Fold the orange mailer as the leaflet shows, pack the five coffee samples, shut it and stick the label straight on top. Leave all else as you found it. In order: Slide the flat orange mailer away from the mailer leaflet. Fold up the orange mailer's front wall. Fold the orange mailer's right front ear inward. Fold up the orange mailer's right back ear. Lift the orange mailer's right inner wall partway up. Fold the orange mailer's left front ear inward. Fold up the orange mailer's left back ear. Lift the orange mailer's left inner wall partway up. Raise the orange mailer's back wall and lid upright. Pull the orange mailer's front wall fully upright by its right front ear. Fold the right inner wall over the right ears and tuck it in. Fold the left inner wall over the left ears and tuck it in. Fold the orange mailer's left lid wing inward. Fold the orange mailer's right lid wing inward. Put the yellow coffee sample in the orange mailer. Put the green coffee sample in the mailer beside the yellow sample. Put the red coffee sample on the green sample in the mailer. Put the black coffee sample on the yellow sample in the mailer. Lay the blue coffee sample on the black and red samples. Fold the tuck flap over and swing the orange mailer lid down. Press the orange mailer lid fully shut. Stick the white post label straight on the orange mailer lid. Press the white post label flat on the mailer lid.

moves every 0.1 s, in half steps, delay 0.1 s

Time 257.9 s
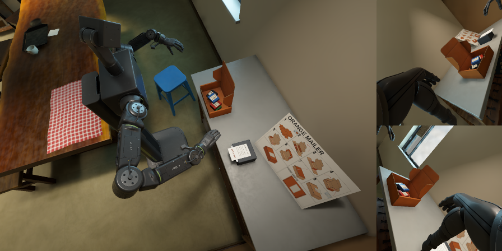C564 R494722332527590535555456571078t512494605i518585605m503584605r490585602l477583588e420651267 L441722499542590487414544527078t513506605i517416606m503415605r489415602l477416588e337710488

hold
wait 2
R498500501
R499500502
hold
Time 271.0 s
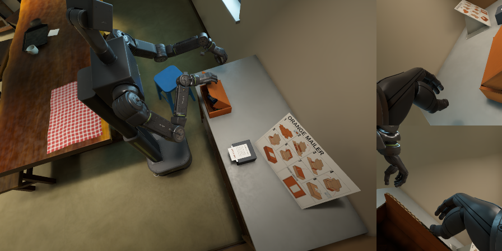C564 R497717423547587516582450528020t513523604i518556605m503555605r489556602l477558592e438717339 L519735475517598495406518530020t513477605i517444605m503444605r489444602l476442592e417703476

R448560484e415526486 L539520387498500492500e528506451
R450562485 L539520385e530496465
R453564486 L538522390498500492500e531492469
R455566488 L534528397497500488500e527496461
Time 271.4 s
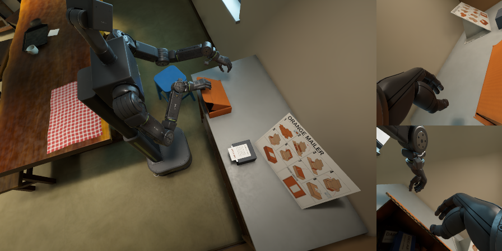C564 R489728420548586516582450528019t513523604i518556605m503555605r489556602l477558592e425721335 L526739456520598494407521530020t513477605i517444605m503444605r489444602l476442592e422704469

R459568489 L528534407496500485500
R464570489 L520542422494500479500
R466572491 L513550436493500475500
R471574492 L508554448490500472500
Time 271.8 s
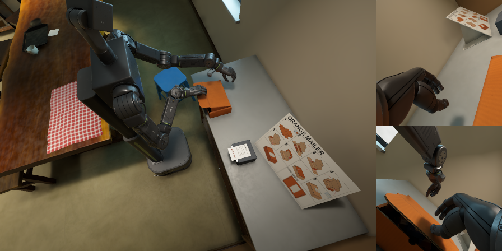C564 R482740418548586516582450527019t512524604i518556605m503555605r489556602l477558592e419722332 L531745440529595491409531529020t513477605i517444605m503444605r489444602l476442592e424705461

R476570494 L503554458489500470500
R484550496t500497501 L494550472489500470500
L488542487492500473500
L485532498495498483500
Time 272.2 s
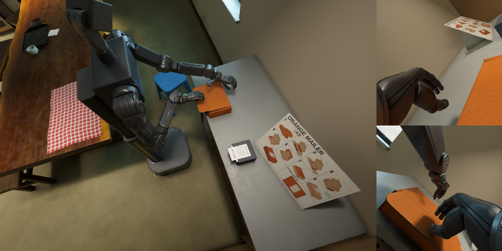C564 R479751417548586516582450528020t512523604i518556605m503555605r489556602l477558592e416722331 L533754433545588485417548528020t513477605i517444605m503444605r489444602l476442592e423706459

L485524504
L488514501499498496500
L492504500
Rt501499500
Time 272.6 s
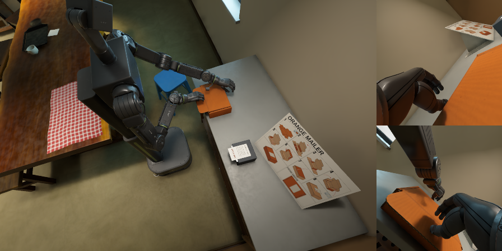C564 R479751417548586516582450528021t512522605i518556605m503555605r489556602l477558592e416722331 L531758433551585485419553526020t513477605i517444605m503444605r489444602l476442592e423705462

hold
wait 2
R498500501
R499500502t501500500
hold
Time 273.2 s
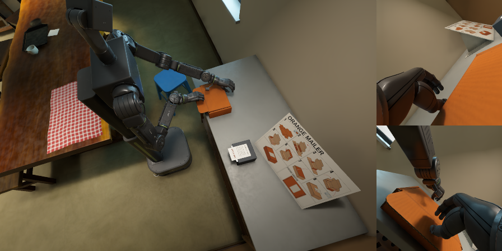C564 R479751417548586516582450528021t513522605i518556605m503555605r489556602l477558592e416722331 L531758433551585484419553526019t512476604i517444605m503444605r489444602l476442592e423705462

Lt500502500
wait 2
R489512499t500501500 Lt501502500
R481524497501500498500e495500497
R474534497 Lt501503500
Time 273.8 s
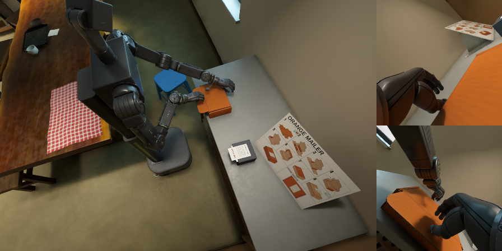C564 R478752418548586516582450527019t513524604i518556605m503555605r489556602l477558592e415722331 L531758433551585484419553526019t512476604i517444605m503444605r489444602l476442592e423705462

R474536497503500495500
R476538496502500493500t500495501 Lt500503501
R478540496504500491500t499491502
R476542494503500489500t499488502
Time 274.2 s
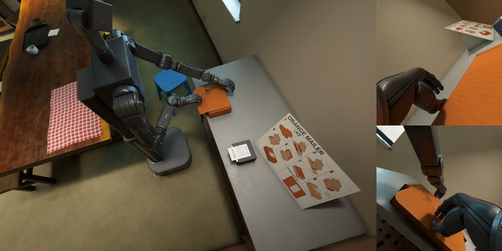C564 R474758417551584517580446527012t513531602i518556605m503555605r489556602l477558592e413722331 L531758433551585484419553526020t512477604i517444605m503444605r489444602l476442592e423705462

R476540494504500486500t499487503
R476536494503500489500t499488502 Lt501503500
R479536498504500491500t500499500
R479532500t501503499
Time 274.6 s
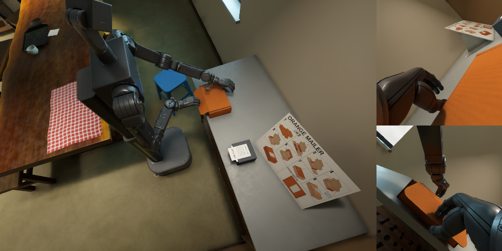C564 R470764416557580519576440525026t512518605i518556605m503558605r489556602l477558592e411722331 L531758433551585484419553526020t512477605i517444605m503444605r489444602l476442592e423705462

R482528501
R486520502t500503500
R494510500500500500500m500499500
R498502501m500501501
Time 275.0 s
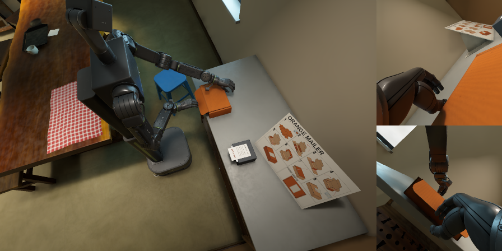C564 R467768416558579519575439525020t513522604i518556605m503554604r489556602l477558592e410722332 L531758433551585484419553526020t512477604i517444605m503444605r489444602l476442592e423705462

hold
hold
R510496506503500495500m501502501 L494496493502502506500t501502501
R521492509503502489500m501503501 L492496494504502515500
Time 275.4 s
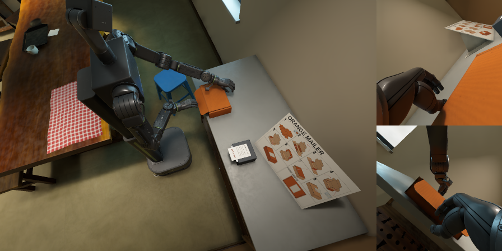C564 R467768417559578520574438524018t512523605i518556605m503552604r489556602l477558592e410722332 L531758433550585484419552527020t512477604i517444605m503444605r489444602l476442592e423706462

R528482511503502489500 L492498494506502523500
R534472509504500491500m500507503r500502501 L493502498509500526500
R536466509i500502501m500508503 L493504498509498526500t504506501
R536466509m499510504r500504501 L495504497509498526500t505508501
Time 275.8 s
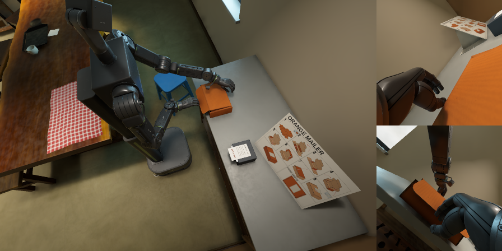C564 R472764418563574521571433523017t512523605i518555605m504551604r490554602l477558592e412722334 L530758432537592488413539530015t510472604i517444605m503444605r489444602l476442592e423707456

R534466509500500500500i500502501m499510503 L495504497510498528500t505510501
R533466507499500502500m499510503r500503501 L495504495510498528500t505511501
R533466507496500509500i499500500r500501500 L495502495510498528500t506512501
R531470508493500519500i500499500m500508502r500499500 L495502495509500526500t505510501
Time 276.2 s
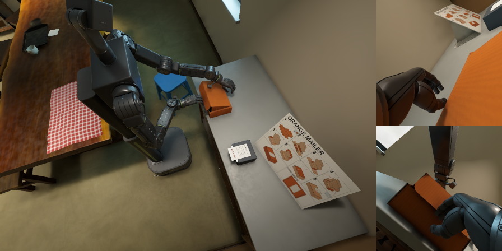C564 R478759420562576520572435523021t512523605i518556606m503556606r490558603l477558592e414722334 L529759432521597493408522531019t512476604i517444605m503444605r489444602l476442592e427705453

R524476506490500530500e517500508 L496502495509500526500t505509501e538468496
R518482503488500539500 L497502497509500526500
R511486503487500543500m500504500 L497500497505498519500
R505488503488500545500m500503500 Lt503505501
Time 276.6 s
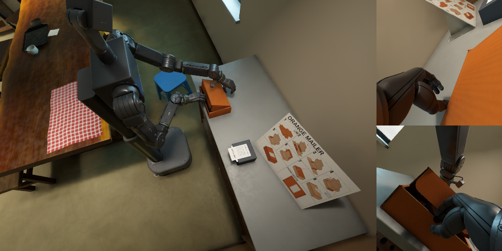C564 R481756420545588514584452527022t512523605i518555606m503559607r490556602l477558592e416722336 L529759432506600498405507532023t514480605i517444605m503444605r489444602l476442592e433699452

R498490501486500546500m500502500
R494492500486498546500m500502500 Lt502503501
R490496501486498546500m500501500 Lt502502500
R489504499485498544500e530496527 Lt501502500
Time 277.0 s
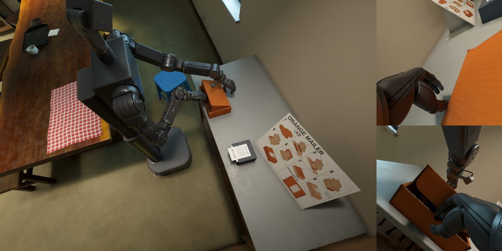C564 R479755420521598507593478529021t512523605i518555606m503558606r490556602l477558592e419722339 L528759432505600498405505531022t514479605i517444605m503444605r489444602l476442592e433699452

R487518499488498539500m500500499e525496524 L498500501500500500500
R487526497490500532500e517498518 Lt501502501
R489522497493500521500
Rm500501501 Lt501501500
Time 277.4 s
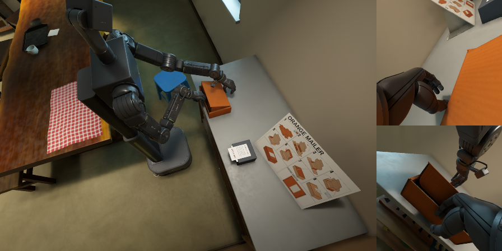C564 R476759419502600501595498530020t512523605i518555606m503556605r490556602l477558592e422722342 L528759432505600498405505532022t514479605i517444605m503444605r489444602l476442592e433699452

Rm500501501 L498500499
Lt501500500
Lt500501500
Lt500500501
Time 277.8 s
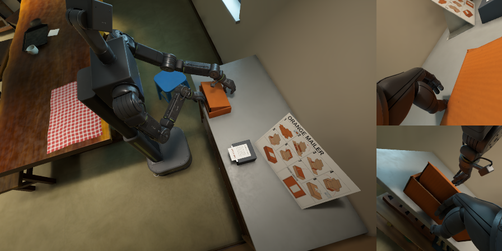C564 R476759419500600500595500530020t512523605i518555606m503555605r490556602l477558592e422722342 L528759432505600498405505532021t513478605i517444605m503444605r489444602l476442592e433699452

Lt499500500
hold
hold
Lt501501500
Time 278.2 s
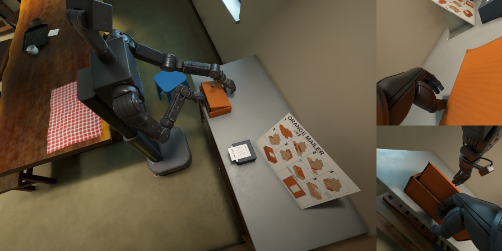C564 R476760419500600500595500530020t512523605i518555606m503555605r490556602l477558592e422722343 L528759432505600498405505531020t512477605i517444605m503444605r489444602l476442592e433699452

hold
R495498497
R480494489502496499500
R474486472503492495500m500503500
R486474442506486486500m500501500
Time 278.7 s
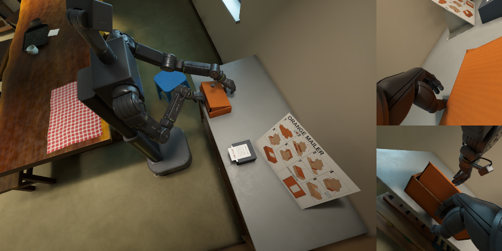C564 R474759418501600501595499531020t512523605i518555606m503557606r490556602l477558592e421722340 L529759432505600498405505531020t513477605i517444605m503444605r489444602l476442592e433699452

R502464412510480476500m500499500 L496488499
R517460396513478471500 L496462501e495500518
R524458392513476471500 L489438499499500498500e484510532
R528458392511476474500 L467426493498502494500e462526542
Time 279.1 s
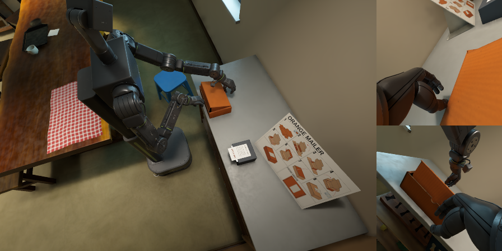C564 R476753404514599507590485541020t512523605i518555606m503556606r490556602l477558592e419718318 L528756432505600499405505531021t513478605i517444605m503444605r489444602l476442592e432700455

R530458392511478478500 L436432485495506491500t500499500
R534460393510480483500e524416369 L407442478494510487500e414548564
R537462394509482487500e528406378 L386454472494514485500e403546569
R541462395507484490500e529396390 L374462467493518483500
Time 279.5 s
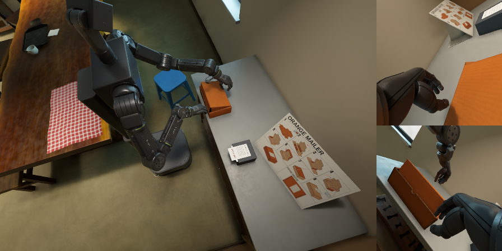C564 R482746385524596516581471551020t512523605i518555606m503556606r490556602l477558592e423705294 L518744429511599497407512534020t513477605i517444605m503444605r489444602l476442592e419708465

R541462395506484490500e524388402 L381474467492516486500t499500500
R541464393506486490500e518384414 L403498473493512491500
R536468407504486493500e512398432 L431522482496508495500
R523480442503492495500e508436460 L455542488498504499500
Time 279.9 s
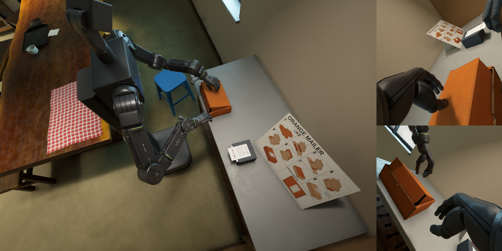C564 R489740367528593522574464557020t512523605i518555606m503556606r490556602l477558592e426685278 L499741424519598492411520541020t513477605i517444605m503444605r489444602l476442592e403713471

R510490476501496498500 L471552494
L481554497t501501500
L487550499
R496498501 L489542499t501502500
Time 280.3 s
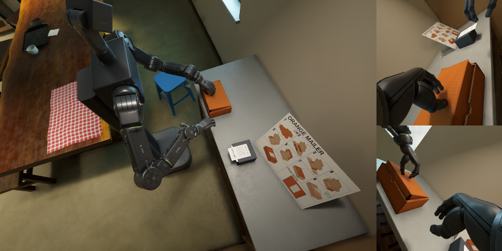C564 R492738362529593524571463559020t512523605i518555606m503556606r490556602l477558592e427681276 L494750423519598491412521542018t512475604i517444605m503444605r489444602l476442592e399715470

L494530500
L496516499t501503500
hold
Lt501503501
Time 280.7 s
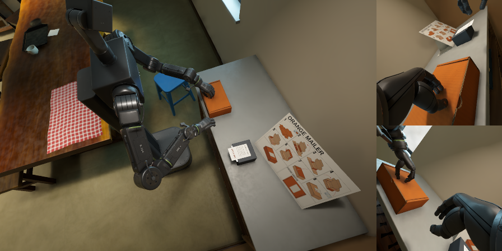C564 R492738362529593524572462559020t512523605i518555606m503556606r490556602l477558592e426681276 L494755422519598491412521542019t512476604i517444605m503444605r489444602l476442592e398716469

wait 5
R497498503
hold
Lt501503501
hold
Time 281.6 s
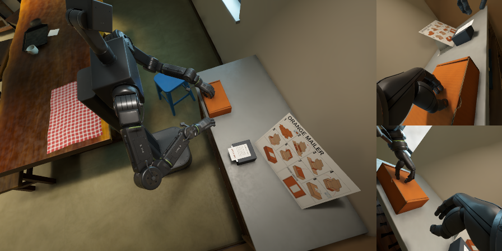C564 R491738362529593524572463559020t512523605i518555606m503556606r490556602l477558592e426682276 L494755422519598491412521542019t513476605i517444605m503444605r489444602l476442592e398716469

hold
L495476505
L494454514
L483446544499498498500t500501500
L471456575499496496500t499499499
L462468596499494496500t499498499
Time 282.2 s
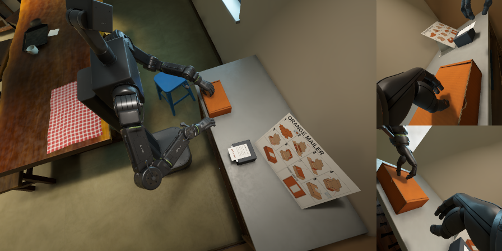C564 R492738362529593524572462559020t512523605i518555606m503556606r490556602l477558592e426682276 L492748426519598491412521542022t513479605i517444605m503444605r489444602l476442592e395714475

L459474605499494496500
L459476607499494496500
L459478605497496497500
L461476604497496497500
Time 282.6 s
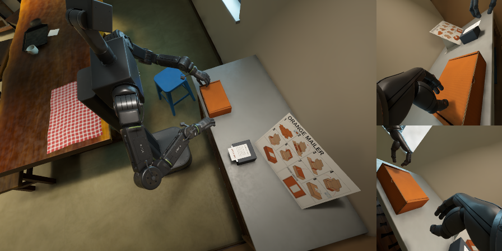C564 R491738362529593524572463559020t512523605i518555606m503556606r490556602l477558592e426682276 L486743444522597491411524538020t512477604i517444605m503444605r489444602l476442592e385708488

L461476604497494497500
L461476604499494496500
L461478598499494496500
L472484570
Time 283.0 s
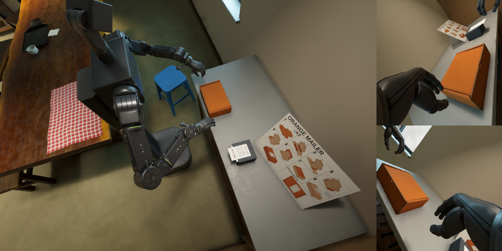C564 R491738362529593524572463559020t512523605i518555606m503556606r490556602l477558592e426682276 L479739463525596491410527535020t512477604i517444605m503444605r489444602l476442592e376698499

L485492535499498498500
hold
R499500498
hold
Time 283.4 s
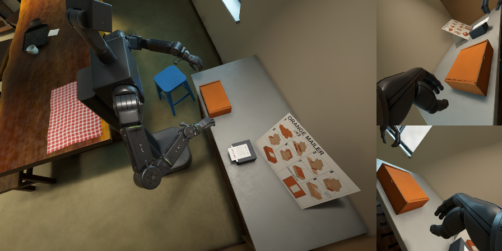C564 R491738362529593524572463559020t512523605i518555606m503556606r490556602l477558592e427682276 L477738469526596490410528534020t512477604i517444605m503444605r489444602l476442592e373695502

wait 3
L498500501
hold
hold
Rt500499500i500502500m500499499
Rt500492501i499510501m500493495r500496498l500499500
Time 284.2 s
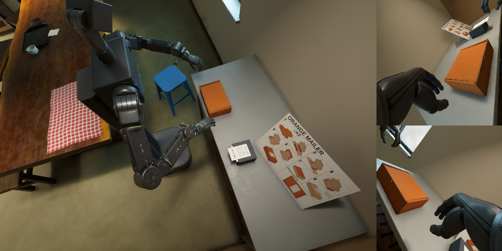C564 R491738362529593524572463559020t512523605i518556606m503556605r490556602l477558592e427682276 L477738469526596491410528534020t512477604i517444605m503444605r489444602l476442592e373695502

Rt500480501i497521501m501482480r501484487l503489495
Rt500472500i496528499m501482467r502476469l505477483
Rt501477499i496521498m502489466r502483461l505476468
Rt500484497i497513497m501498480r501494471l501487466
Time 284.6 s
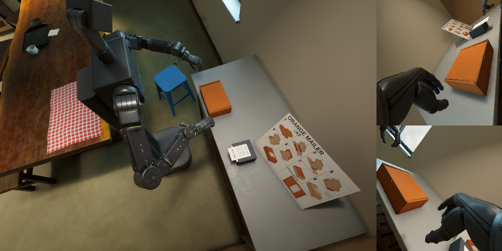C564 R491738362529593524572463559050t512497605i514584606m505536573r491533573l481535575e427682276 L477738469526596491410528534020t512477604i517444605m503444605r489444602l476442592e373695502

Rm500499492r500501484l501497476
Rt500496499m500500496l500502491
Rr500500496l501501496
hold
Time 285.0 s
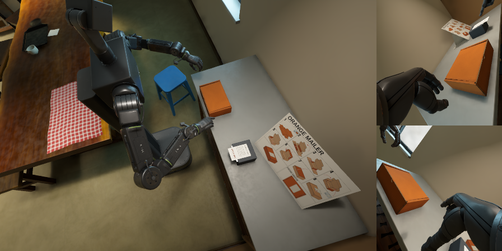C564 R491738362529593524572463559060t513490603i512588604m505536563r491534556l482533551e427682276 L477738469526596491410528534020t512477604i517444605m503444605r489444602l476442592e373695502

R503500489502504493500t500510501i500495501
R512500468504512484500t500511501i500489501
R518502447508520475500t500512501i500489501
R523504433508526471500t500512500i500488500
R524506429508528469500t500512500i500488500
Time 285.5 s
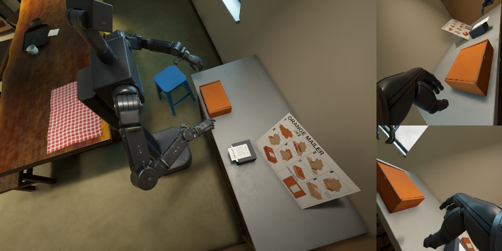C564 R495738356539589525572454552043t513502605i513577605m505536563r492534556l482533550e415687278 L477738469526596490410528534020t512477604i517444605m503444605r489444602l476442592e373695502

R526506428507528467500t500512500i500488500
R526506428505528467500t500511500i500488500
R526508430505528467500t500502500i500497500m500500499
R524508431508528469500t500508499i501491499m500500498r500500498l500500499
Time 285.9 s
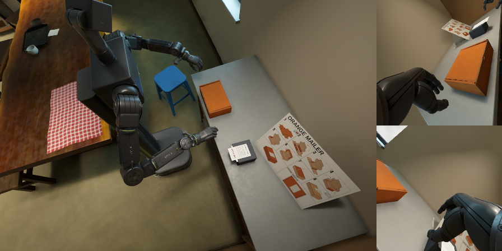C564 R500738344559578521569438539021t513516605i513563605m505536563r492534556l482533550e396701290 L476738469526596491410528534020t512477604i517444605m503444605r489444602l476442592e374695502

R525508433508528469500t500499500i500497500m500501500r500501500l500499500
R525506433508528469500t500501500m500500501
R525508433508528469500t501509498i501491498m500500499r500500499l500500499
R525508435508528469500t500502500i500501500m500500501r500500501l500501500
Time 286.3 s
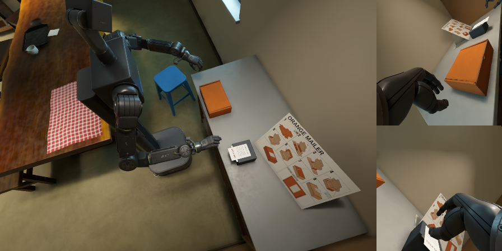C564 R505739332575565514561425525018t513517605i513559605m505537562r492534555l482532550e387713313 L476738469526596491410528534020t512477604i517444605m503444605r489444602l476442592e374695502

R525508435508528469500m500500501
R521506448507522473500i499505501m500500501r500500501l500500501
R512504470
R504500486502508493500
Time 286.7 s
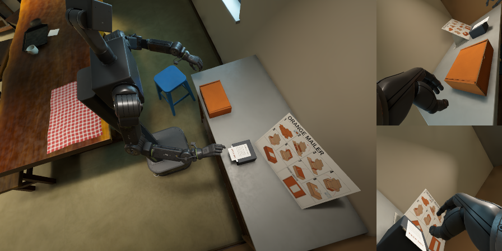C564 R510740321586551505550414513016t513519604i513559605m505537563r492534556l482533550e392720329 L477738469526596491410528534020t512477604i517444605m503444605r489444602l476442592e374695502

hold
hold
hold
hold
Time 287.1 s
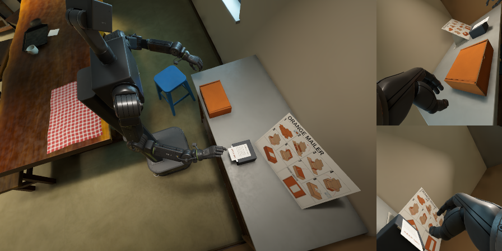C564 R510740320587549503549413511016t513519605i513559605m505537563r492534556l482533550e392720331 L476738469526596491410528534020t512477604i517444605m503444605r489444602l476442592e373695502

hold
R501500498
hold
hold
hold
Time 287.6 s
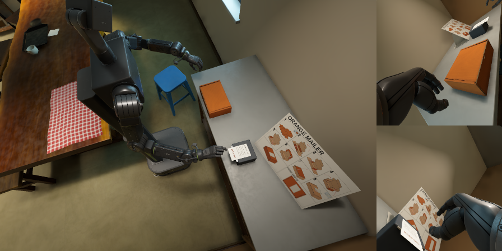C564 R511740320587549503549413511016t513519605i513559605m505537563r492534556l482533550e392720331 L477738469526596490410528534020t512477604i517444605m503444605r489444602l476442592e374695502

R503546497501500489500
R512588497505500480500
R527598499506500478500
R542576501506500484500
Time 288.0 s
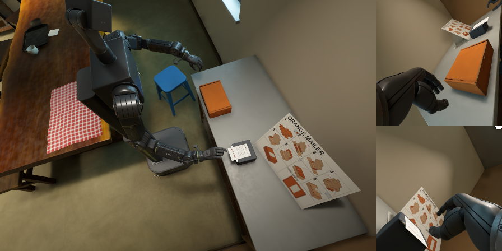C564 R512749320590543504542410510016t513519605i513559605m505537563r492534556l482533550e402723337 L476738469526596491410528534020t512477604i517444605m503444605r489444602l476442592e373695502

R549542499
R546520500
R529504498
hold
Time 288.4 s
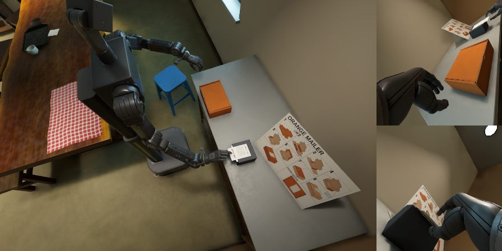C564 R521756320593538505537408509016t513519605i513559605m505537563r492534556l482533550e414723336 L477738469526596491410528534020t512477604i517444605m503444605r489444602l476442592e373695502

hold
hold
hold
Rt500503500i500497500
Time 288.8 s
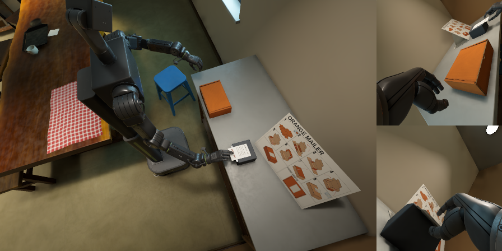C564 R521756320592538505538408509016t513519605i513559605m505537563r492534556l482533550e414723336 L476738469526596491410528534020t512477604i517444605m503444605r489444602l476442592e373695502

Rt500506500i500495500
Ri500495500
Rt500505500i500495500
Rt500504500i500495500
Rt500504500i501495500
